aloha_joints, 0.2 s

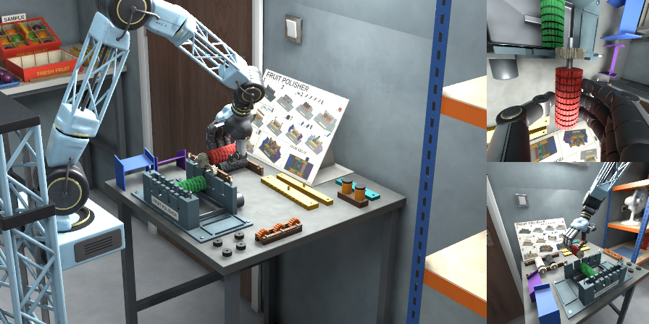R joints 20 18 11 114 29 55 -116, 623 22 142, 2 45 -89, 3 89 45, 39, tips 0 -32 176, 30 30 178, 0 30 178, -30 30 178. Torso joints 387. Base. Camera -761 -1801 1104, 57 72 -40, 78 -62 0
[0.344, 0.319, 0.192, 1.993, 0.500, 0.952, -2.018, 0.25, 0.000, -0.032, 0.176, 0.030, 0.030, 0.178, 0.000, 0.030, 0.178, -0.030, 0.030, 0.178, 0.387, 0.000, 0.000, 0.000]

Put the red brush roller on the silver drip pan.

[0.450, 0.251, 0.191, 2.113, 0.578, 1.000, -2.170, 0.16, 0.000, -0.013, 0.169, 0.030, 0.019, 0.176, 0.000, 0.020, 0.176, -0.030, 0.020, 0.176, 0.387, 0.000, 0.000, 0.000]
